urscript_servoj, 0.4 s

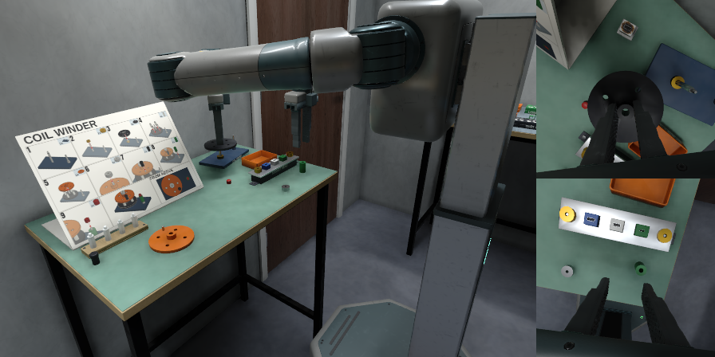R joints 78 17 -86 129 -99 98 -69, 394 -9 125, 0 0 -100, 1 -100 0, 48. L joints 84 28 -88 92 -95 89 -71, 640 119 122, -1 0 -100, 70 -71 -1, 23. Torso joints 775. Base. Camera -195 936 514, 55 -71 -43, -80 -60 -3
servoj([1.3601, 0.2926, -1.4970, 2.2586, -1.7283, 1.7095, -1.2062]) # right
rq_move(159) # right
servoj([1.4686, 0.4814, -1.5378, 1.6081, -1.6557, 1.5620, -1.2403]) # left
rq_move(209) # left
set_torso([0.775])
set_base([0.000, 0.000, 0.0000])

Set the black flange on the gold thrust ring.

servoj([1.3601, 0.2919, -1.4967, 2.2595, -1.7280, 1.7095, -1.2047]) # right
servoj([1.4811, 0.4141, -1.5283, 1.4841, -1.6550, 1.5671, -1.1934]) # left
rq_move(255) # left
